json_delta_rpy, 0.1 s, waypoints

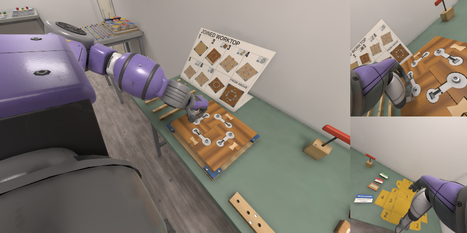R 277 -417 401, 0 0 -100, 99 -17 0, 96, tips 15 -12 123, 21 106 124, 4 106 125, -13 107 122. L 419 308 64, 8 8 -99, -100 1 -8, 1, tips 17 -34 106, 19 -57 108, 7 -44 67, -10 -41 60. Base. Head 53 49. Camera 114 62 506, 39 52 -76, 80 -60 0

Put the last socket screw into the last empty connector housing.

{"right": {"position": {"x": -0.8, "y": -0.1, "z": 0.7}, "rotation": {"roll": -0.1, "pitch": -0.6, "yaw": 0.6}, "thumb": {"thumb_x": -0.1, "thumb_y": 0.1, "thumb_z": 0.0}, "index": {"index_x": 0.0, "index_y": -0.1, "index_z": 0.0}, "middle": {"middle_x": 0.0, "middle_y": -0.1, "middle_z": 0.0}, "ring": {"ring_x": 0.0, "ring_y": -0.1, "ring_z": 0.0}}, "left": {"position": {"x": -1.4, "y": -0.2, "z": -5.0}, "grip": 0.00, "thumb": {"thumb_x": -0.1, "thumb_y": -0.9, "thumb_z": -0.9}, "index": {"index_x": 0.0, "index_y": 2.7, "index_z": -1.7}, "middle": {"middle_x": 0.0, "middle_y": 0.0, "middle_z": -0.1}, "ring": {"ring_x": 0.0, "ring_y": 0.0, "ring_z": -0.1}}, "base": {"forward": 0.1, "left": 0.2, "turn_left": 0.0}, "head": {"pan": -0.1, "tilt": 0.0}}
